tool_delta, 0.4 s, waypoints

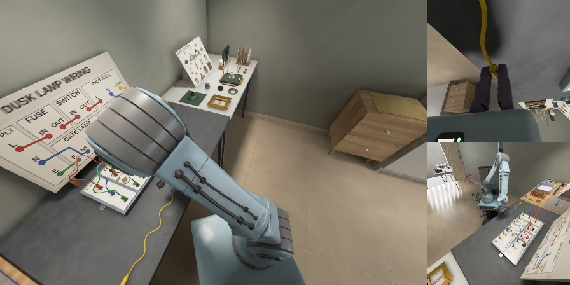R -139 622 343, 12 97 22, -87 0 50, 11. Base. Camera 678, 0 76 65, 100 0 0

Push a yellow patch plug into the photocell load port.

R384532479500554513489 B500500500
